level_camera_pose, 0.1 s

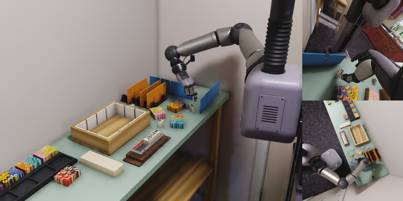R 168 657 1391, 23 97 7, 31 -1 -95, 31, tips 12 9 105, 13 69 106, 6 36 62, -9 34 55. Base. Camera 734, -1 44 90, 100 1 0
R542664598523597507531499405031t500500500i500500500m500500500r500500500 B500500500

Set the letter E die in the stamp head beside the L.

R543669599523597507530500405031m500501499
